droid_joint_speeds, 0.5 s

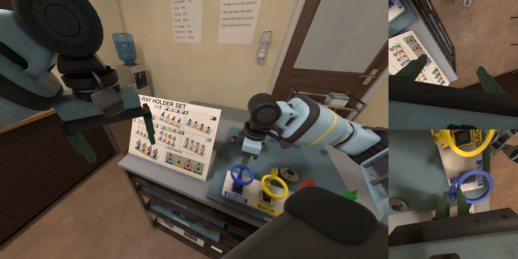R joints 84 73 -50 129 90 -104 13, 375 -344 988, 0 1 -100, -64 77 0, 15. L joints 123 9 -66 91 101 -115 86, 432 5 1161, 0 0 -100, 0 100 0, 110. Torso joints 432. Base. Camera 178 -39 1357, 72 -37 -59, -45 -89 0

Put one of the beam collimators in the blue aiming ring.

[0.01, 0.00, 0.01, 0.00, 0.01, -0.01, 0.00, 0.76, 0.00, 0.00, 0.00, 0.00, 0.00, 0.00, 0.00, 0.00, 0.000, 0.000, 0.000, 0.000]
